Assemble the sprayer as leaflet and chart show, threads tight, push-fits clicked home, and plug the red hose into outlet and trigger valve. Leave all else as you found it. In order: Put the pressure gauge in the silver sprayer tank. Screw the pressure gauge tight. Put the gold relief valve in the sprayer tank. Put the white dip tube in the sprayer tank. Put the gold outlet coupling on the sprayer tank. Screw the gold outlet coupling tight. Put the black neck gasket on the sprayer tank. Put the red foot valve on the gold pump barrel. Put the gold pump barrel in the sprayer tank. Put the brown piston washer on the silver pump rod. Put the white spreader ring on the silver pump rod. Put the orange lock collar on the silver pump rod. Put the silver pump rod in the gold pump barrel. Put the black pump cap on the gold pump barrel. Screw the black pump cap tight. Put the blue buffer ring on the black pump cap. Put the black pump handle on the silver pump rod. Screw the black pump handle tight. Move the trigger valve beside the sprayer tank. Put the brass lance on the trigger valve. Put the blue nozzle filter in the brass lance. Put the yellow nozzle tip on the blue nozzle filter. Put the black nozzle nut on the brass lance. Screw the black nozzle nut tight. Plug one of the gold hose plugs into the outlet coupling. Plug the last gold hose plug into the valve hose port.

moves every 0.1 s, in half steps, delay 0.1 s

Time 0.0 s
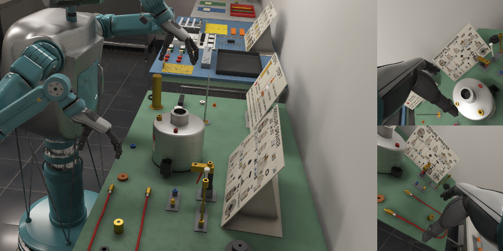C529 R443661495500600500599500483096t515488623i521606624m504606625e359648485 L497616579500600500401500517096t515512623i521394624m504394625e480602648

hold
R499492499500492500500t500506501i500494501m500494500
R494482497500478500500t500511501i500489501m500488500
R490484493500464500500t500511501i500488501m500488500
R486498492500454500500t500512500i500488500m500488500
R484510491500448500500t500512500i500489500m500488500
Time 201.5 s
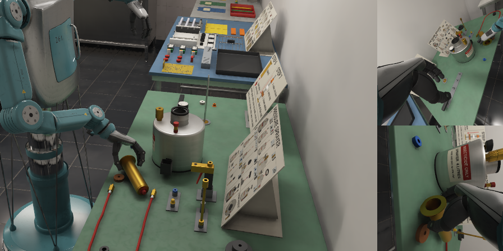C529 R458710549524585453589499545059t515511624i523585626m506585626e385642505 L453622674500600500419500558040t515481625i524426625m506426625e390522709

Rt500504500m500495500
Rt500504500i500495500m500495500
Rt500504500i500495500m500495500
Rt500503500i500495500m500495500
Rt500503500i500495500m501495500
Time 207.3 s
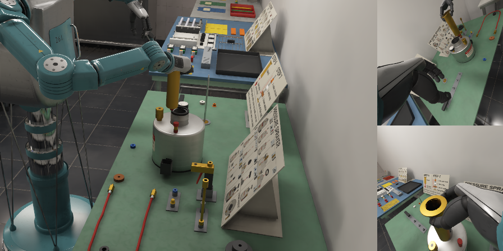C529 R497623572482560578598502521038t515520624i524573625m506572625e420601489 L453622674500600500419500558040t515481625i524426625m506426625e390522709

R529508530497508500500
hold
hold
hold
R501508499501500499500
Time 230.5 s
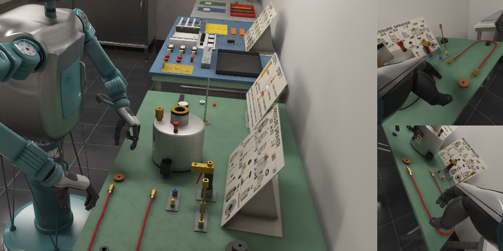C529 R432691466500600500591500542040t515519624i523574625m506574625e356599464 L452696558483589458411504545034t515487624i515420625m506456574e426675659

L501548443493496502500
L501526473
hold
hold
hold
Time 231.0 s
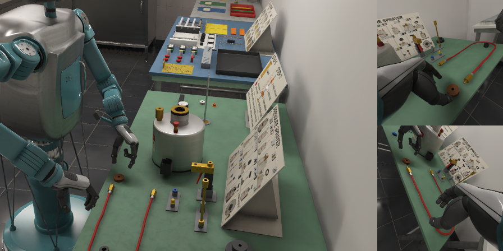C529 R432691466500600500591500542040t515519624i523574625m506574625e356599464 L452705545483587454410505543034t515487624i515420625m506456574e422677649

hold
hold
L503500500
Le510496504
hold
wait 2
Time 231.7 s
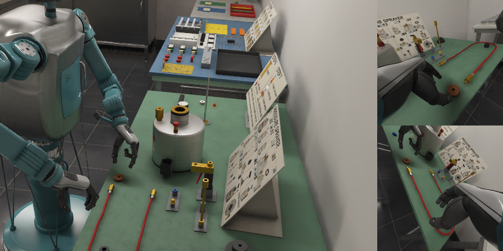C529 R432691466500600500591500542040t515519624i523574625m506574625e356599464 L453705545483587453410505543034t515487624i515420625m506456574e424676649

L494518489
L489534479499502501500
L487536476
L491534480500500500500
L494532486
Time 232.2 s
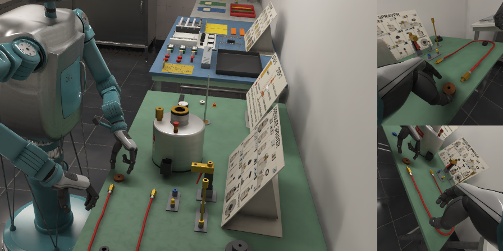C529 R432691466500600500591500542040t515519624i523574625m506574625e356599464 L451710542482586453410505544034t515487624i515420625m506456574e421677647

L495526490
L498516496
hold
L500504500
hold
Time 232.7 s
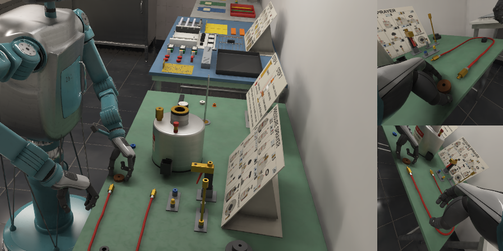C529 R432691466500600500591500542040t515519624i523574625m506574625e356599464 L450715540482586453410504543034t516487624i515420625m506456574e419678644

Lt499497500i500503500
Lt499495500i500505500
Li500505500
Lt499495500i500505500
Lt499495500i500505500
Li500505500
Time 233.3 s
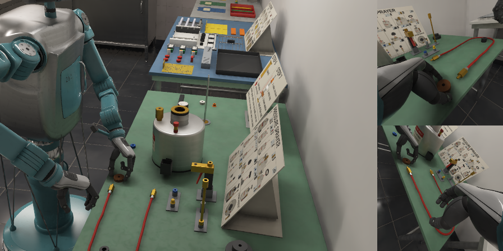C529 R432691466500600500591500542040t515519624i523574625m506574625e356599464 L450715539482586453410504543028t516484625i515426625m506456574e419678644

Lt499495500i500505500
Lt499495500i500505500
Lt499495500i500505500
Lt498498500i499503500
Lt498495499i500504499
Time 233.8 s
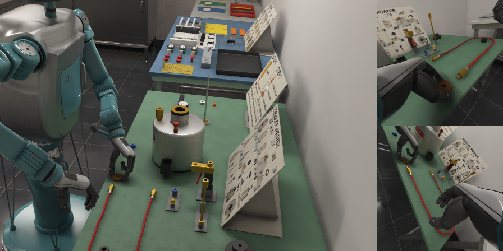C529 R432691466500600500591500542040t515519624i523574625m506574625e356599464 L450715539482586453410504543021t517480625i515431626m506456574e419678644

Lt499491498i501508498m500500497
hold
Lt499490498i501508498m500500497
Lm500500497
Lm500500497
Li501508498m500500497
L501500501
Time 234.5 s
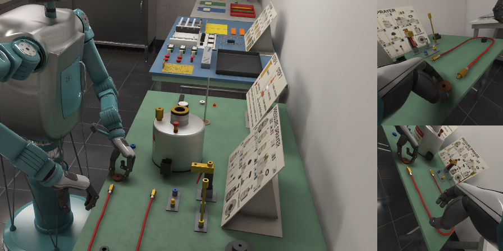C529 R432691466500600500591500542040t515519624i523574625m506574625e356599464 L450715539482586453410504543020t517479624i515433625m506456569e419678644

L501488501m500500497
L501476501t499492499i501507499m500500497
L500480500t499495499i500505499
L500492500m500499500
Lm500500502
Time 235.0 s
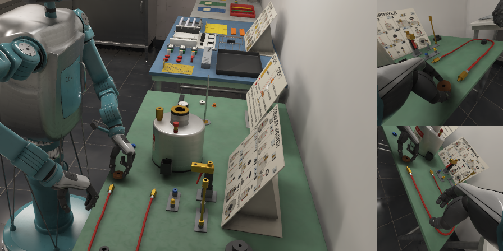C529 R432691466500600500591500542040t515519624i523574625m506574625e356599464 L450712540482587453410505543020t516479624i515432626m506456565e420678644

Lt501495499
L500492500
L500454500
L501412499e540478499
L501392499e558466494
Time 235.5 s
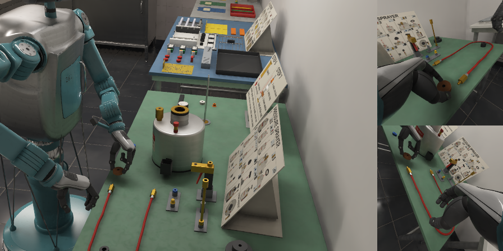C529 R432691466500600500591500542040t515519624i523574625m506574625e356599464 L450705540482586453410505543020t516480624i515432625m506456567e421677644

L500390500e563458491
L500388500t500493500i501507499e575444488
L500388500t500492499e586426487
L501392501t500491499i501508498m500499499e587412489
L503398506i501509498m500499498e580404493
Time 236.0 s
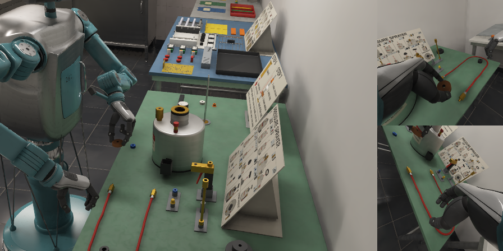C529 R432691466500600500591500542040t515519624i523574625m506574625e356599464 L450676540482586453410505543020t516479625i515432626m506456567e439664642

L515416522501496501500m500500497e561418511
L530438544500492500500m500500498e539450531
L547464566499490501500t500494499i501506499e523480557
L558484582499488501500m500500501e511496576
L564492590500486500500t500495499i501505499m500500502e503502582
